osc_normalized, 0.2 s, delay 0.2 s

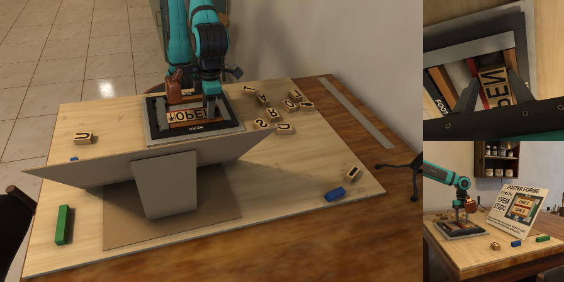R 549 168 63, 0 0 -100, 95 31 0, 52. Camera 1215 202 593, -70 -2 -71, -6 100 3

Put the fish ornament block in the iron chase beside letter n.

[-0.053, 0.209, 0.009, 0.000, 0.000, 0.197, -0.12]
